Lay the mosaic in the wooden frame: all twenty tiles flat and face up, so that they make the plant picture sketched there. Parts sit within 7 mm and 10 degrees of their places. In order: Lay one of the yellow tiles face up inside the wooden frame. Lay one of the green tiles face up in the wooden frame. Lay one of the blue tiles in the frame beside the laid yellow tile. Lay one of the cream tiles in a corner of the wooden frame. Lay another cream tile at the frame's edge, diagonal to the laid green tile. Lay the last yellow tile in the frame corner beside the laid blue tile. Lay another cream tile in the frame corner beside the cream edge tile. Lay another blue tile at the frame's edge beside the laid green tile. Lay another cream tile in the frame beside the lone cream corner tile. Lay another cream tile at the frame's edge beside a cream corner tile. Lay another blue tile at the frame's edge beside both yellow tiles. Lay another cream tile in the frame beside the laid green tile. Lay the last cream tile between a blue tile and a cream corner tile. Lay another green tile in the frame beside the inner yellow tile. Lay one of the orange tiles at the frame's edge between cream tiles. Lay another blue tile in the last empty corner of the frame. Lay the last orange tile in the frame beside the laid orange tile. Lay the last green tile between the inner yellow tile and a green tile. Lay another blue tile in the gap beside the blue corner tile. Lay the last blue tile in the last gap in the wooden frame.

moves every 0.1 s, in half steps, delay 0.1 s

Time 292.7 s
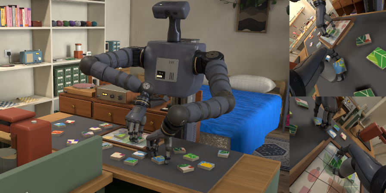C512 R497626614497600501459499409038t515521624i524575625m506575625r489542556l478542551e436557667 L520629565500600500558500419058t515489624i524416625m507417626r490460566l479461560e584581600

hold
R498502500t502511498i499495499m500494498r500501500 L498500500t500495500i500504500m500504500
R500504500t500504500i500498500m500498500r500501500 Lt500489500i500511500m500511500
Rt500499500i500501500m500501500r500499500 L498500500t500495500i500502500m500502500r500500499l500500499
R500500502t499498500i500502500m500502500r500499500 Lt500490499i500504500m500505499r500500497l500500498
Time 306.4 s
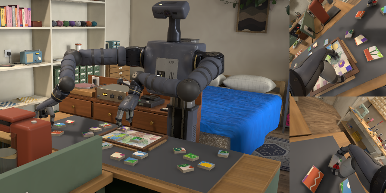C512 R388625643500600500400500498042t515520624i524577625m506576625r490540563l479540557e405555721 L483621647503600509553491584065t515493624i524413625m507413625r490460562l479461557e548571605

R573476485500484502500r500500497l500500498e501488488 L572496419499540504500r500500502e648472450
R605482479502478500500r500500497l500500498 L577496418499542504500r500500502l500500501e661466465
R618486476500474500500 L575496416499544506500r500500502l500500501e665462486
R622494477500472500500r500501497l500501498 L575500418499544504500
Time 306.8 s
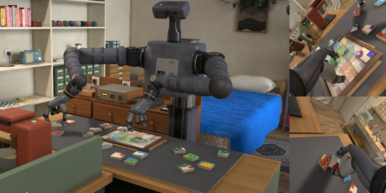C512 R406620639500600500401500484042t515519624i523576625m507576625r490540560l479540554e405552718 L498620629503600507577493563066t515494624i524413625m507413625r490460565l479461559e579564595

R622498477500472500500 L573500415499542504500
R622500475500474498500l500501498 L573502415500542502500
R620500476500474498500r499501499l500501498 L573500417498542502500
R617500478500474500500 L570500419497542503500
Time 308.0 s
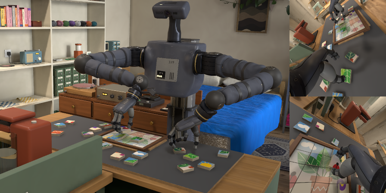C512 R485620623499600500428499430042t515519624i523576625m507576625r490542556l478542551e428557674 L546620574501600502597500474066t515494624i524413625m507413625r490460566l478461559e631556608

R613508477500474500500 L568512422498542502500
R600510481500478500500 L560514431498536500500
R572508487500484498500 L543510450498526500500e465502482
R542506493498490498500 L525506471498516500500
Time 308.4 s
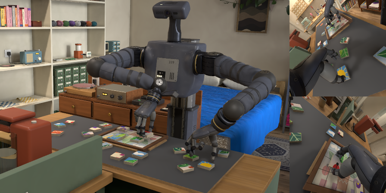C512 R509622618499600501442500418042t515519624i523576625m507576625r490542556l478542551e445558661 L560623558499600501585501447066t515494624i524413625m507413625r490460566l478461559e624559604

R519502498 L511502486498508498500
R506500501500498500500 L503502497498504498500
hold
hold
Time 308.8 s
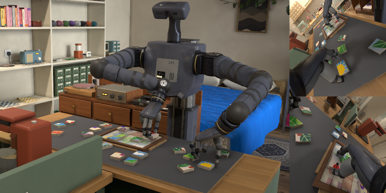C512 R513623618500600500445500417042t515519624i523576625m507576625r490542556l478542551e450559658 L562624555500600500581501442066t515494624i524413625m507413625r490460566l478461559e620559602

hold
hold
hold
R500506500498498500500 L502508500500496500500t500498500
R500512500496498499500 L502516500500494500500t500493500i500503500m500503500r500499499
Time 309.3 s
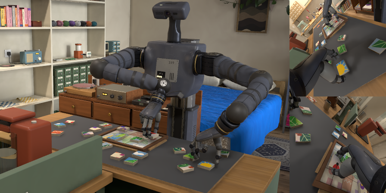C512 R513623618500600500445500417042t515519624i523576625m507576625r490542556l478542551e450559658 L562624555500600500582500442066t515494624i524413625m507413625r490460566l478461559e620559602

R500514502 L502520500t500498500i500502500m500502500r500499500
R500512502498498500500 L502518500500498500500t500495500i500503500m500503500
R500510500 L500514500t500502500i500501500m499500500r500500501
R500506500500500500500 L500508502
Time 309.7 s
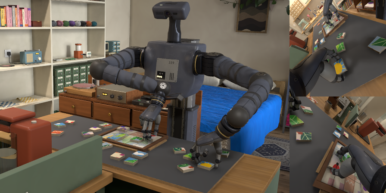C512 R513626618500600498446498416042t515519624i523576625m507576625r490542556l478542551e449561659 L563628555500600500583500445058t515489624i524416625m507416625r490459566l478461559e621561603

L500504502t500502500i500499500m500499500
R500502502 L500502500
hold
R500500500
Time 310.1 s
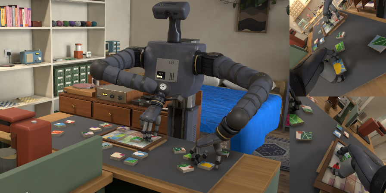C512 R513627618500600498446499416042t515519624i523576625m507576625r490542556l478542551e449561659 L563629555500600500583500445061t515491624i524415625m506415625r490460566l478461559e620561603

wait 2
R500500500t501512498i500494499m499494499 Lt500495500i500504500m500504500
R500502500t500504500i500498500m500498500 L498500498t500489500i500512500m500512500
Rt500499500i500501500m500501500 Lt500495500i500502500m500502500r500500499
Rt500498500i500502500m500502500 Lt500490499i500504499m500504499r500500497l501499498
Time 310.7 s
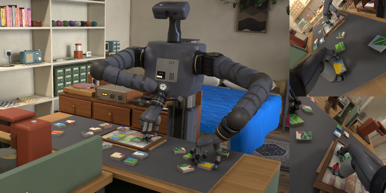C512 R513627617500600498446499416042t515519624i524577625m506576625r490542556l478542551e450562659 L563629555500600500583500445052t515487624i524420625m506419625r490460566l478461559e620562603

R500498502t500497500i500503500m500503500 Lt501484498i499506499m500505499
R500494502t500496500i500504500m500504500 Lm500507499r500500497l501499497
R500484500t500494500i500504500m500504500r500500503l500498504 L500498502t501485498i499508500m500508499r500500497
R498474502500502500500r500499504l500499503 L500494502t501484497i499509499m500508498r500500497l500500498
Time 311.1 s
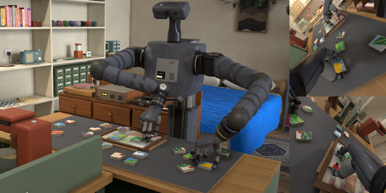C512 R513627618500600498446499416047t515516625i524579626m506579625r490542556l478542551e449561659 L563629555500600500583500445046t515482624i524422625m507422625r490460564l479460557e620562602

R488476508500510500500i500501500r500498507l501498506 L500482500r500500497l500500498
R472480515500520500500r500500504l500500503 L498472502r500500497l500500498
R447486530500538500500r500500504l500500503 L486470509498494500500l500499498
R425490543500558500500r500500502l500500502e470476514 L469472520498486500500r500499497l500499498
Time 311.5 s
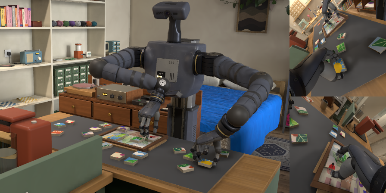C512 R510621619500600498440499420056t515511625i524582626m506582625r490541562l478540556e448559659 L563626555500600500583500445045t515482624i523422625m507422625r490460560l479460554e621560603

R414494549500568498500r500500502e475452513 L443476537498474502500
R410494550502570498500r500500502e470442518 L421482555497462503500e519496506
R409496552502570500500r500499501l501500501e469442522 L408486566499456504500i500508499r499499499l500499499e522482511
R407500552502572500500r500499501e472438525 L401490569499454504500
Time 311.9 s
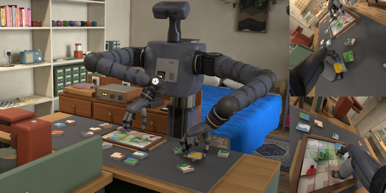C512 R492620629501600498410500457056t515511625i524582626m506582625r490541565l478540558e441551663 L551621563500600499592500461045t515482624i523422625m507422625r490459557l479459552e626558605

R407502552502572500500e467436532 L401496569497454503500
R408498550502570500500l500499501e465442538 L402500567497456503500r500499499l500500499
R416498548502566500500e458468542 L409500562499458504500
R423500543500562498500e453488547 L416498558499460504500e462494478
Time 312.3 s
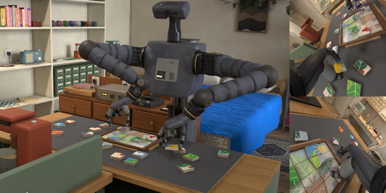C512 R472620641500600499400500510056t515511625i524582626m506582625r490540566l479540559e434538670 L529620577499600496600501495045t515482624i524422625m507422625r490458556l478458551e625553604

R423500543500560500500e450502553 L418500556499462504500e453522480
R419500544502560500500e449508559 L416502558499460504500e441546477
R417500546502564498500e447508566 L412500559499456504500e426548474
R414500549500568500500e449504575 L405498562499454506500
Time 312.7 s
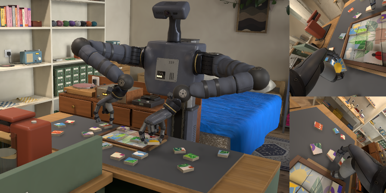C512 R454620650500600499416501554056t515511625i524582626m506582625r490540566l478539560e422537682 L511620590498600495597503524045t515482624i524422625m507422625r490457556l478458551e614557600

R409502552502570500500 L400498565499454506500
R409504552502570500500 L400500567499454506500
R410504550500570500500 L400502567499454506500
R410508550500570500500 L402502565499454506500e347530518
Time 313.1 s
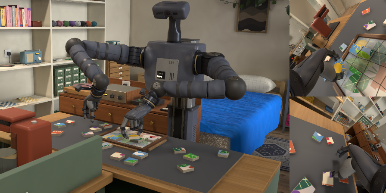C512 R435620662500600499455501589056t515511625i524582626m506582625r490540566l478539560e412539700 L489620605496600493583507555045t515482624i524422625m507422625r490457556l478458551e589567595

R414510549502566500500 L407504564499456506500e352524532
R423512545502558500500 L418508558499460504500e372528542
R440510534500546500500 L435508547499468504500e399522544
R463508521500530500500 L459504530499480504500
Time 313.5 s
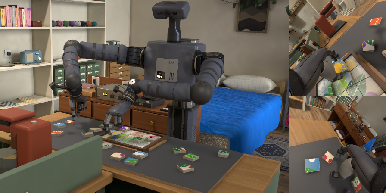C512 R416622672500600500504500600056t515511625i524582626m506582625r490540566l478539560e406543716 L468621618495599491560510579045t515482624i524422625m507422625r490457556l478458551e557573602

R481506510500516502500 L481504514500490502500
R495502503500506502500 L495502503
hold
hold
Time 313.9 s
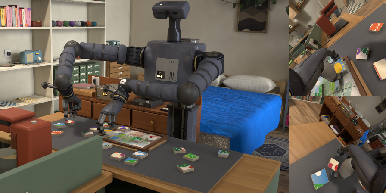C512 R410624675500600500520500598056t515511625i524582626m506582625r490540566l478539560e405544720 L462622623494599490552511585045t515482624i524422625m507422625r490457556l478458551e548575607

L500498500
Lt502484497m499508499
hold
hold
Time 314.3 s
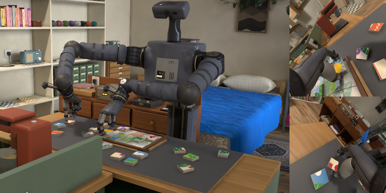C512 R410624675500600500519500598056t515511625i524582626m506582625r490540566l478539560e405544720 L462622623494599490552511585045t515482624i524422625m507422625r490457556l478458551e548575607

R502506500500498500500t500501500 L500506500
R502516500500496500500t501506500i500497500m500497500l500500499 L500512500502498502500
R502520498t500503500l501500500 L500514500
R500518498500498500500t500504500 L500512500
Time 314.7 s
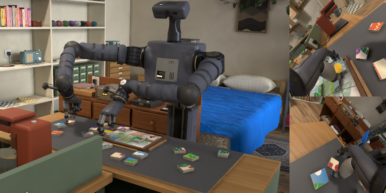C512 R410625675500600500518500598054t515512625i524582626m506582625r490540566l478539560e405545720 L462623623493599491551511585045t516482624i524422625m506422625r490457556l478458551e548576607

R500514500t500510499i500494500m500494499r500500498l500501498 L500510500
R502510502t500499500i500499500m500499500r500500501l500501500 L500506502
Rt500497500m500501500r500500501l500500501
R500502500r500500501l500500501 L500500500
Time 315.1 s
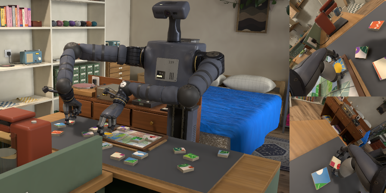C512 R410629675500600500517500599042t515520624i524577626m506577625r490540565l479540558e405546719 L462625623493599491551511585045t516482624i524422625m506422625r490457556l478458551e549577607

Rt500498500
hold
hold
Rt500509500i500491500m500492500 L500502500t501492499i499504500m500504499
R498498502t500503500i500499500m500499500 Lt501500500i500501500m500501500
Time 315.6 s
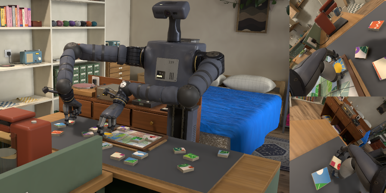C512 R410629675500600500517500599049t515514624i524579626m506579625r490540566l478539559e405546719 L462626623493599491551511585045t516482624i524422625m506422625r490457556l478458551e549578607

Rt501508499i500496499m500497499r500500499l501500499 L502502500t500501500i500499500m500498500
R500500500t500504500i500494500m500495500r499500500l501500500 Lt500502500i500497500m500497500
Ri500495500m500496500r500500501 L500498500t499503500i500496500m500496500
Rt500498500i500501500m500496500r500500501 L500492500t499506500i500495500m500495500r500501502l500501501
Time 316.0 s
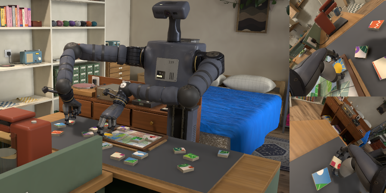C512 R410629675500600500517500599037t515521624i524573625m506575625r490540566l479540559e405546719 L462626623493599491551511585049t516484624i524421626m506421626r490457556l478458551e549578607

R500498500t500504499i499498499m500500499 L500482500i500497500m500497500r500503503l501503503
R500494500t501511498i499495499m500497499r500500497l500500498 L502476500r500502506l501502505
R500484500t501517497i499492499m500495499 L515478497500504500500t500501500r500501504
R502474498i499492499m500494499r500500497l500500497 L533484491500510498500l500500502e533484478
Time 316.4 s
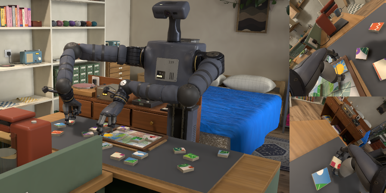C512 R410628675500600500517500599036t515522624i524572625m506573625r490540566l479539559e405546719 L462623623493599491551511585059t515490624i524416626m506417626r490460559l478461554e548576607

R516470493500506500500t501515497i499491498m500492498r500500497 L563490481501520496500r500500502l500499503e571482464
R534472487500516500500i499490498r500500497l501501498 L590492472501528496500r500500502e610482456
R563476473500532498500r500500497l501501498 L605496467501534496500r500500502e631476461
R588480460499546496500r500500497l500501498 L609498466501536496500r500500502l500500501e643472471
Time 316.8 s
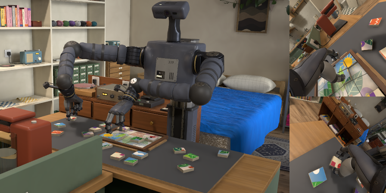C512 R413623674500600499523501597034t515523624i523572625m507572625r490540562l479540556e406544719 L475620619494599492563510577059t515490624i524416626m506417626r490460563l478460557e564573600

R601488456499552496500 L609498466501536496500r500500502e648472487
R606494455499554496500m499493498r500501497l500500498e507500469 L609500468501534494500r500500502e649470501
R606498455499554496500e507500469 L607500468501534494500l501501501e646468517
R608500454499556494500l500501498e506504471 L607500468501534496500e645462531
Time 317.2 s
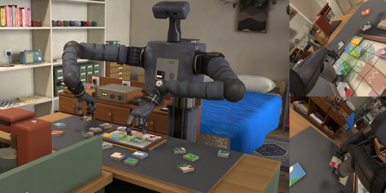C512 R435620664502600499557500582034t515523624i524572625m507572625r490540559l478541554e407544713 L499620611495600494582508557059t515490624i524416626m506417626r490460565l478460558e596567596

R608500454499556494500 L609500466501536496500
R608500454499556494500r500501499l500501498 L609500466501536496500
R606500453499556494500 L608500466503534497500
R606500453499556494500 L608500466503534497500
